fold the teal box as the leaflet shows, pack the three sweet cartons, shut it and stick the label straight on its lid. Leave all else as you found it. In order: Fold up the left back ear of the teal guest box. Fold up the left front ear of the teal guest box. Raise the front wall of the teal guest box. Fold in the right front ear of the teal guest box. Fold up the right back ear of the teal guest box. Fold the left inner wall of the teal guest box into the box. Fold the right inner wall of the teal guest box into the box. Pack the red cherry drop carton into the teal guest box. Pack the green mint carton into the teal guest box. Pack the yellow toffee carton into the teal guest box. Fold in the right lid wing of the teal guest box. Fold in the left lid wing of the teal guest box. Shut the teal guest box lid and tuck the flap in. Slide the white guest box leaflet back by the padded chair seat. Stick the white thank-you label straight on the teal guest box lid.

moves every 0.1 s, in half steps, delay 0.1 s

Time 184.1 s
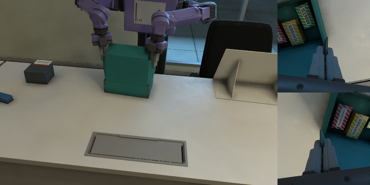C533 R465641542509600497597492521007e428588622 L525641530490599501583509444007e595589583

R515502502503536472500e478514510 L487502507512464524500
R515504502501536471500 L487502507509464527500
R515504502497536472500 L487502507507464529500
R515504502493536473500 L488504509501466529500
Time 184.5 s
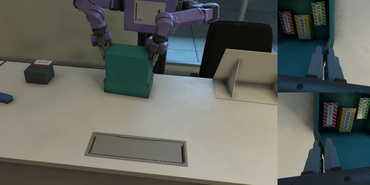C533 R468641543523597494597477501011e424589624 L522641532476597503590523463011e600589584

R514508505489534474497 L491508513497468528497
R511512512481532480500 L494514516486470524497e568514518
R511518518470528489497 L497520521476472520500e574514523
R510524522466526494500 L498524525470476518497
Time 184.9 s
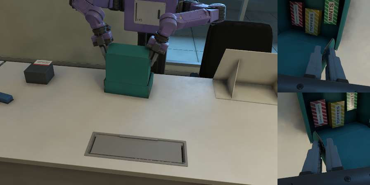C533 R471642544530594481594468487014e418590629 L521642535465593492591532476014e608590585

R510526524462522497500e447512559 L501528527467480517500
R509528527460516498507e452520555 L501530529465486515500
R507530527461510500500 L503532528462490514507
R506534525461504502507 L503534526462496514500
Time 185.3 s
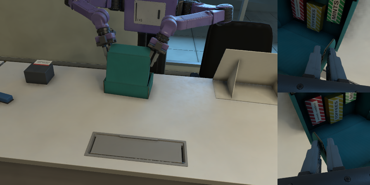C533 R472646549526585455592464485016e409592639 L521646539459585468591536478016e619591590

R506534523459498502500 L504536526462502514500
R505536521459494502500 L504538524462506514500
R503538520458492505500 L505540521462508512500
R501540518458490505500 L506542517461510510500
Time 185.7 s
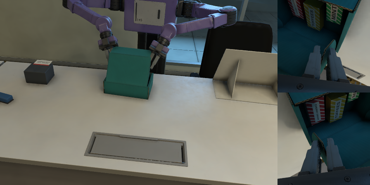C533 R474652553525572435593463495016e403596647 L521652544452571449588536468016e626595593

R500540516458490505500 L506542515461510510500
R500540515458490506507 L505540513461510510500
R499536513460492506500 L505538513461510510500
R499524511472494505500 L504526509473508507507
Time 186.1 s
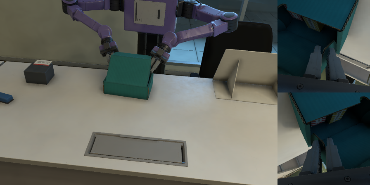C533 R474660557526552419594469511015e399608655 L522660547445553436583531454015e632607597

R500510506488496501500
R498492499508494498500 L502494500506504500500
R496480493521492495500 L502480493522508497500
R495470489529490493500 L501472489530510496500
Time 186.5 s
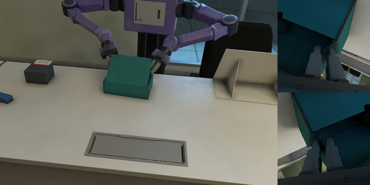C533 R474660557528551419594470514015e399610656 L523660547443551436582530451015e633609597

R495468489529490491500 L501468489530510496500e499448502
R496476491519494493500 L500476492520506499500
R497484495 L501486496511504501500
hold
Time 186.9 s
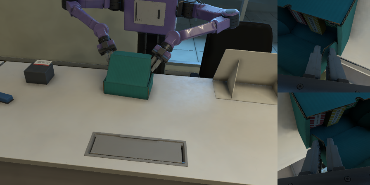C533 R474656556534562430592464513015e400599654 L522656546442563448581535452015e632599597

hold
hold
L500498500499502502510
L500498500499502502507
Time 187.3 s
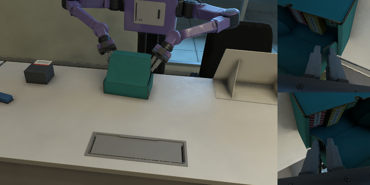C533 R474656556534562430592464513015e400599654 L523656546442563448580535452020e632599597

hold
R498500500500498498508 L502500500500500502500
L502500500500500502497
hold
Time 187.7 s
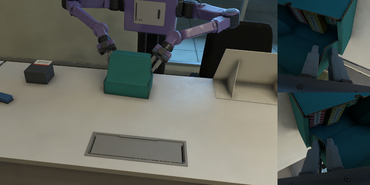C533 R473656556535562430592464514015e400599654 L522655546441562449580536452022e633599597

R500500500 L504498501500500500490
L515488511
L530474519
L539460523500504502500
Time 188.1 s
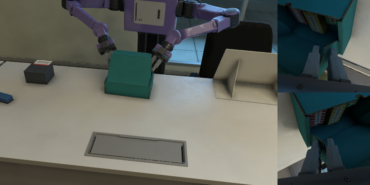C533 R474655556535562430592464514016e400599654 L524655547442563448581535452020e633599597

L542454518500510498500
L539450507498520492504
L536446495498528486500
R477504498500506500500 L537444491498534484500
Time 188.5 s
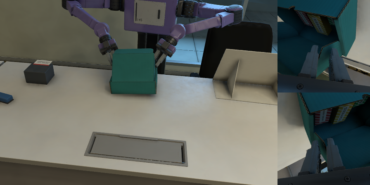C533 R476655556537561430591463516018e400599653 L528648550441566453578531445026e638595602

R475504498 L538444486497536480500
L531446490497536480500
L513450495499538480510
L501466496500530484500
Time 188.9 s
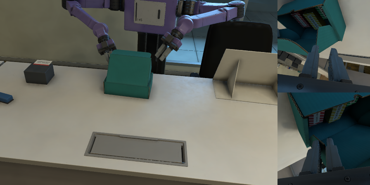C533 R473655556535561429592463514014e399599654 L534639548441573465567521429032e640590606

L497482497499518490500
hold
hold
hold
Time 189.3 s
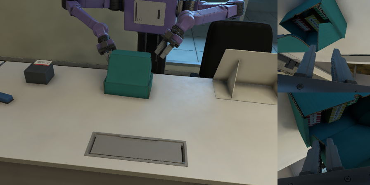C533 R473655556535562429592463513014e399599654 L534636548442576471560516422032e638588605

R500500500500500500500 L488490501500512492533
L477478500500524484528
L467468500498532478500
L463468501500534475490
L461472502500534475500
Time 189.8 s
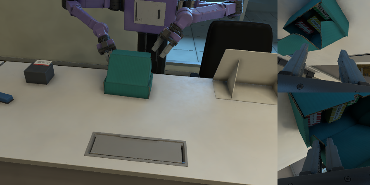C533 R473655556534562429592464513014e399599654 L530632548446582479551511414055e631583600

L459476502500534475503
L455482501498534478500
L451488502498534478506
L447498503498534478500e423488466
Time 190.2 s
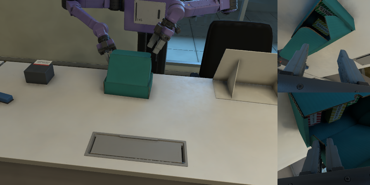C533 R473655556534562429592464513014e399599654 L522628548455589489532504405061e619578594

L443504504498534478504
L439506505498536478500
L439508503498536478504
L439508503498536478500
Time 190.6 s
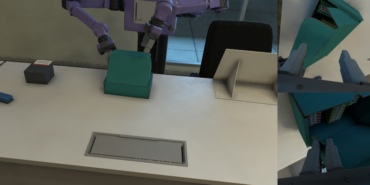C533 R473655556534562429592464513014e399599654 L512628549467594497511500401070e603576588

L441508503499534480500
L444510506499530482500
L452518506500526484500
L465532509499518488500e449518492
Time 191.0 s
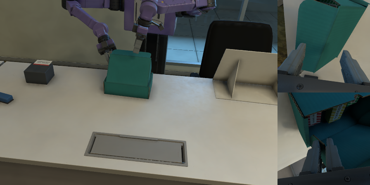C533 R473655556534562429592464513014e399599654 L503630549478597502493500400069e590576587

L480542509499510494503
L494536508
hold
hold
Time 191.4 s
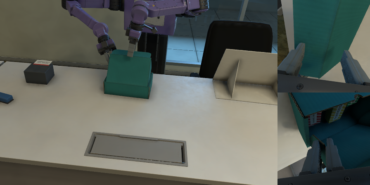C533 R473655556535562429592464513014e399599654 L498636551483599503484500401072e583579585

hold
hold
hold
R500500500500500498508 L501510504
R499500502 L502522510
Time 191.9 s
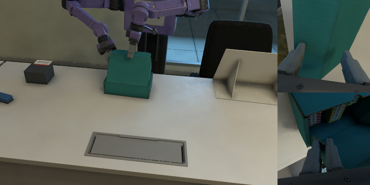C533 R473655556535562429592464513014e399599654 L498637551483598503485500401072e584579585

R491488515 L502532514
R482476527 L502534516500498500497
R473470534503502497500 L502532518
R468476527507504496500 L502530518
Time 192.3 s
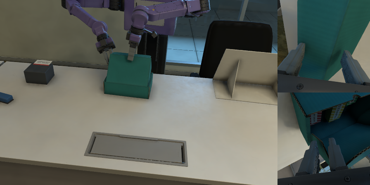C533 R471652560535561429592463513022e398598660 L499642554483598502485500401069e585580585

R465490509516510490500 L501522512
R463502491523518486500
R457508478527522483500
R461514475527522483488
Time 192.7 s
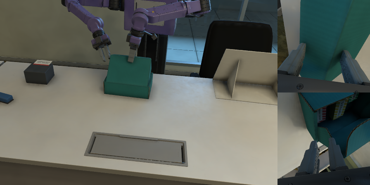C533 R465651560534566433590456502022e397597663 L499645556483598502485500401070e586580585

R475526475522518488500
R494538477516512492490
R514546480
R524544481
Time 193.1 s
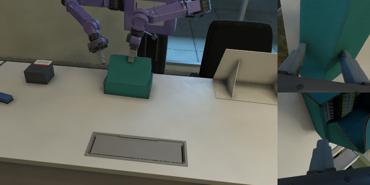C533 R461657555533572439586450487000e399596657 L499645555483598502485500401070e586580585

R531538484
R530532486
R520526491
R511526495
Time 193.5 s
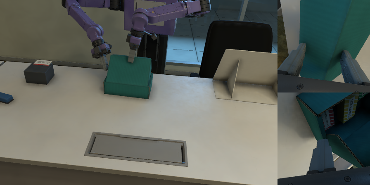C533 R466663553533572439586450487000e401596652 L499645555483598502485500401070e586580585

R506526499
R502526501
R500526502
hold
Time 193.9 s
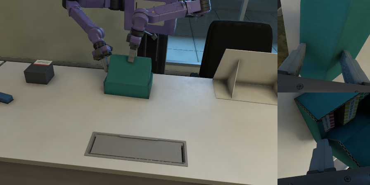C533 R467665553533570437585449488000e402597650 L499645556483598502485499401070e586580585

hold
L500520500498500500500
L500538502492500500496e509516496
L500542500482500502500e516508498
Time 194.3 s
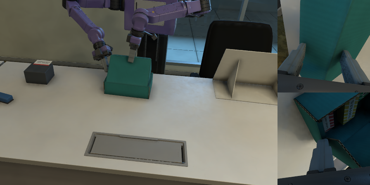C533 R467665553533570437585449488000e401598650 L499646556482598501485498401070e586580585

L499534496470500504489e517496502
L500524492462500505500
L498520492460500506494
L499514488458500506500
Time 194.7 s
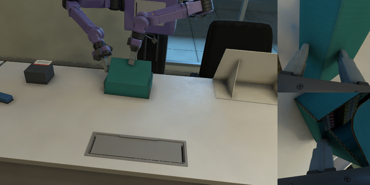C533 R467665553533570437585449488000e401598650 L499652556480597483486480403053e589580585

L499514488458500506492
L499514488458500505493e498480509
L497514488460500506492
L498514490470500504492
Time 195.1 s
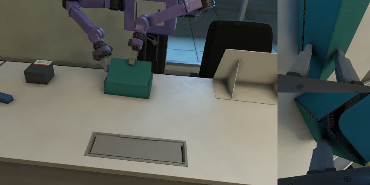C533 R467665553533570437585449488000e401598650 L499654555476587456487453413038e590575587

L497514495478502503500
L499516496484500502500
L500518498486500502500
L500524500484500502500
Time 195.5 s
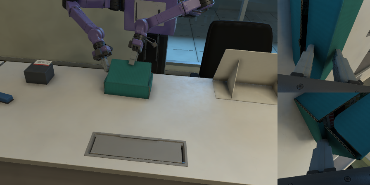C533 R467665553533570437585449488000e401598650 L499655555474581447488443419039e589575587

L500530502482500501500
L500524500486500502500
L500516498
hold
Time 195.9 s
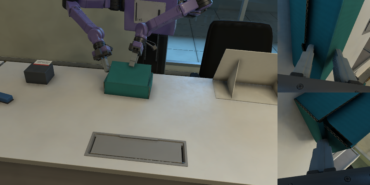C533 R467665553533570437585449488000e401598650 L499659556473575440489435425039e586575587

hold
hold
L500506494514500497500
L500508494530500495509e512506497
L499508496540500494500e513512495
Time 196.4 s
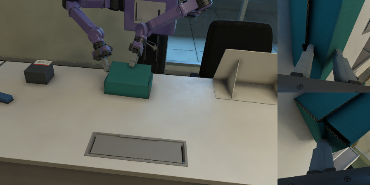C533 R467665553533570437585449488000e401598650 L499659557474576441488436424040e586575587

L500510502544500495508
L501514512542500495500
L502522522542500495514
L502532524538500495500
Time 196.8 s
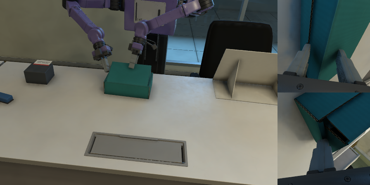C533 R467665553533570437585449488000e401598650 L500661558477590464487460409065e589578586

L502536522534500496509
L500544516526500496500
L500542508518500498500e493534489
L499532502
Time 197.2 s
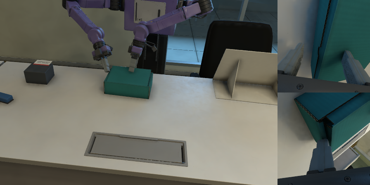C533 R467665553533570437585449488000e401598650 L500666561479596480486476404076e588582584

L500518500
L500510498504500499500
L500510498504500499500
hold
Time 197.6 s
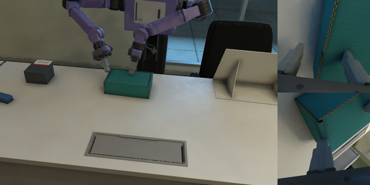C533 R467665553533570437585449488000e401598650 L500669562480596483486479403076e587584584

hold
R493496504 L500482500502500500500
R484470510505500503510e493488520 L504456499501500498500
R470452518502498508506e487486536 L520442497500502494500
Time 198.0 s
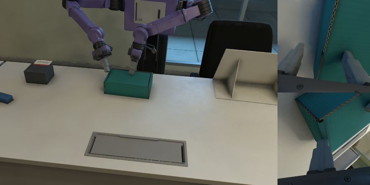C533 R466665553533571438585449487000e401598650 L500668562480597483486480403076e587584584

R457442527497494511500e479490555 L539448500501504487500
R432460540493488522509 L562466501503506479500
R409482548489484530517 L578482497503506472497e525480508
R394498554488482536500 L585492495505508470500
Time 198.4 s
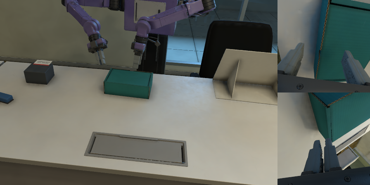C533 R455656559528572437591459494019e397596663 L509659562490598484481483403073e592577586

R391504557487480536507 L589492494502508468500
R391500559485480539500 L592490495502508468500
R391500559485480539508 L594490495502508468500
R391500559485482539500 L592490495504508468500e521484511
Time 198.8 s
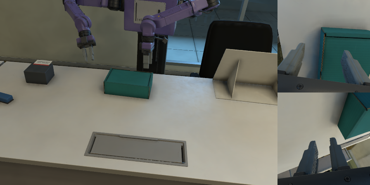C533 R438656568521572434597478506034e394600678 L523657561505599486474488404073e596575588

R391502557487482538508 L591490493504508466497e519488510
R392502554487482538500 L591490493504508466500
R397500551488480540508 L592490495504508466500
R403500547488480540500 L592490495504508468500
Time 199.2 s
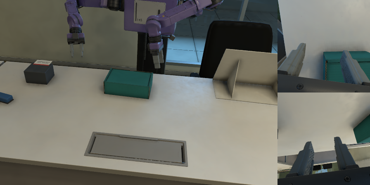C533 R419656578512570430598502518050e396608697 L539656560524596487467495406070e600572590

R406498544485480539508 L591488493504508468497e518486512
R411498539485482539500 L591488493504508468500e519488512
R414498536485482539500 L591488493502508468500e518488512
R422498532487482538500e523514544 L589486494502508468500e516486513
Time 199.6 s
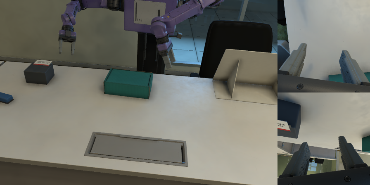C533 R401655587503565424591530530058e402615713 L557653558543590488462505408067e605569593

R425498529487480538500 L589486494502508467500e516488513
R430498526487480538500 L589486494504508466500
R434498523485480539503 L591488493504508466497
R438496518485482539500 L591486493504508468500
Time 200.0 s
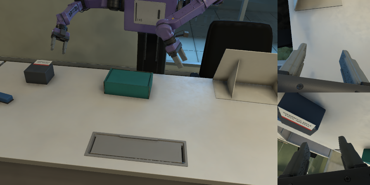C533 R390655592499560420579550536058e405617717 L571651557557581487460514410067e607567594

R442496515485482539500 L589486492502510468500e519492512
R449496511487480538500 L589484492502510468500e521496511
R454496507487480538500 L589486492502508468497e521498509
R458498505485480539500 L587484494504508468500e519496510
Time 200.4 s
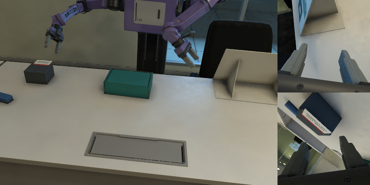C533 R379654594495551414558572539061e409622721 L588648556572568484458524413061e612565597

R459496502485480539500 L587484494504508468500e519496512
R461496502485482539500 L587484492504508468500e519498512
R461496502485482539500 L581486494503508470500e519500510
R463496501485480539500 L557490496501506479500e512500507
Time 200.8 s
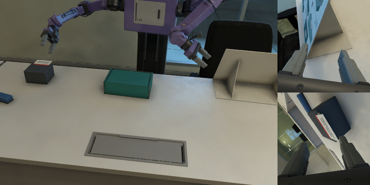C533 R373654595494543410537585538061e410626721 L602646555581555482459533415061e615565599

R463496501487480538500 Le505500503
R463496501487480538500
R465498501487482536500
R478498502490488525500
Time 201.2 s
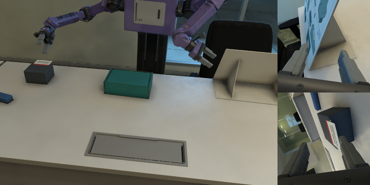C533 R365653595497533406509594533061e413637717 L607645554585550480459536416061e616565600

R490498501
hold
hold
R500500500500500500500
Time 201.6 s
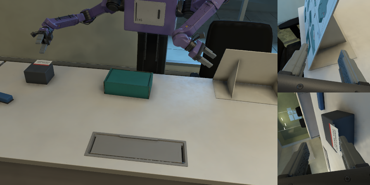C533 R364653595498531405503595531061e414639716 L607645554585550481460536416061e616565599

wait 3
L502500500
hold
hold
R509526487496500501485 L521516503504490493488
R518552473494502501471 L541530506509482487476
R523568461492502502500 L556540509513476484500
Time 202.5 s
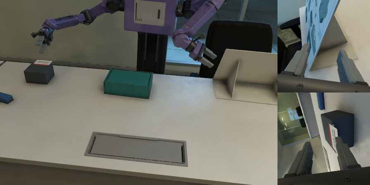C533 R365657593497529404503596529032e415642714 L610647555587547486465539415037e615566598

R522564457492504502497 L557538506511476485487
R516546459e508534467 L555532507509478487500e493528479
R508526459498502500497 L551524506507480488476e498528484
R501510456 L534514504506488492500
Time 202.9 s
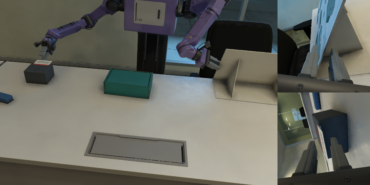C533 R368665586495526404502597526026e416647711 L619653556591541499479546414010e613569595

R500504459500500500500 L519510501
R500500469
hold
hold
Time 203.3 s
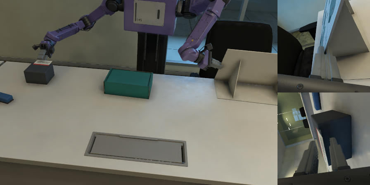C533 R367666580496526403502597526026e414647705 L621653556593537505485549414003e612572593

R504498499500500500474
hold
hold
hold
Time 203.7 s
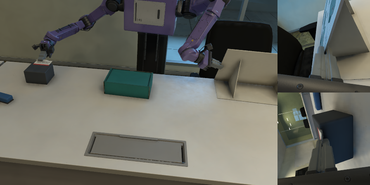C533 R367666580495525403503597525000e414647705 L621653556593537505485549414003e612572593

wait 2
R504500499505500505500 L494506501499500502500
R504496499509500510500 L478502503500500500500
R504494499512500514500 L454502506
R505490497510500516500 L436500506500500500500
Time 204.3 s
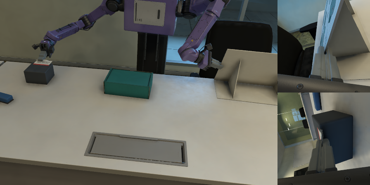C533 R367666580494528404500596528000e412644706 L620653556593536505485550414003e608571593

R505486497510500516500 L425500507e440494484
R505482497510500514500 L423502507e438496485
R505476497511500512500 L424502509e435498488
R505470495508500508500 L424502511e434498490
